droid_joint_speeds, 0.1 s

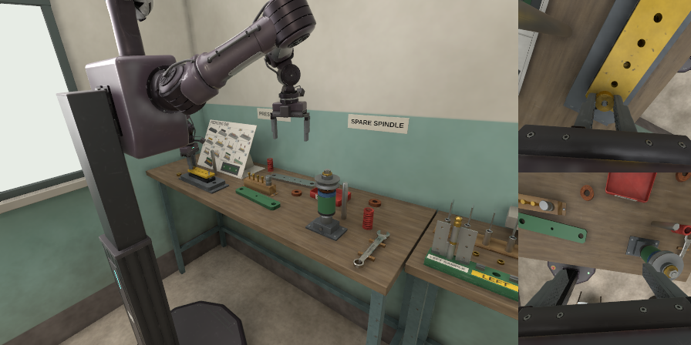R joints 136 54 -132 115 -77 22 -51, 436 -273 318, 0 0 -100, 26 -97 0, 110. L joints 87 73 -117 103 -60 -7 -127, 395 383 80, 0 0 -100, -90 -43 0, 25. Torso joints 869. Base. Camera -293 -857 561, 64 67 -37, 70 -71 -8

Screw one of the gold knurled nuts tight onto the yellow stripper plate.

[0.00, 0.00, 0.00, 0.00, 0.00, 0.00, 0.00, 0.00, -0.01, -0.04, 0.01, 0.01, -0.04, -0.06, 0.11, 0.65, 0.000, 0.000, 0.000, 0.00]
